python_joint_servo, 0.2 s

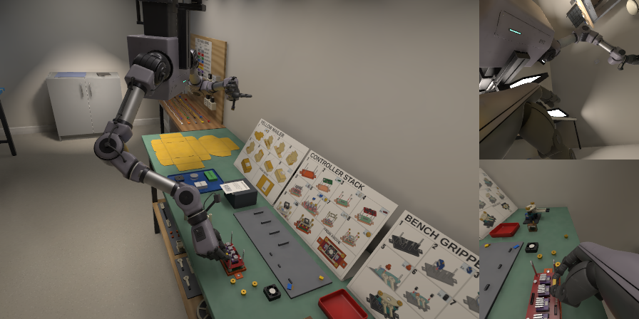R joints -16 47 87 15 -39 106, 437 -607 54, 50 26 -82, 26 -95 -15, 0, tips 15 36 124, 21 57 125, 5 45 62, -12 43 55, -28 40 51. L joints -11 53 138 158 -36 -166, 358 107 416, 74 -64 18, 66 65 -39, 96, tips 15 12 123, 26 -105 124, 5 -106 125, -16 -106 122, -40 -102 103. Torso joints 538. Base. Camera 535 -1269 727, -10 89 -44, 99 15 7
right.servo_j([-0.276, 0.813, 1.516, 0.257, -0.686, 1.842])
right.gripper.move(0.000)
right.move_thumb(0.015, 0.036, 0.124)
right.move_index(0.021, 0.057, 0.125)
right.move_middle(0.005, 0.045, 0.062)
right.move_ring(-0.012, 0.043, 0.055)
right.move_little(-0.028, 0.040, 0.051)
left.servo_j([-0.193, 0.920, 2.416, 2.762, -0.634, -2.902])
left.gripper.move(0.096)
left.move_thumb(0.015, 0.012, 0.123)
left.move_index(0.026, -0.105, 0.124)
left.move_middle(0.005, -0.106, 0.125)
left.move_ring(-0.016, -0.106, 0.122)
left.move_little(-0.040, -0.102, 0.103)
torso.move(0.538)
base.move(0.000, 0.000, 0.000)

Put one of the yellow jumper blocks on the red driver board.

right.servo_j([-0.267, 0.753, 1.502, 0.044, -0.698, 1.902])
right.move_thumb(0.021, 0.056, 0.117)
right.move_index(0.020, 0.039, 0.117)
right.move_ring(-0.012, 0.042, 0.056)
right.move_little(-0.027, 0.040, 0.051)
left.servo_j([-0.192, 0.918, 2.416, 2.758, -0.634, -2.899])
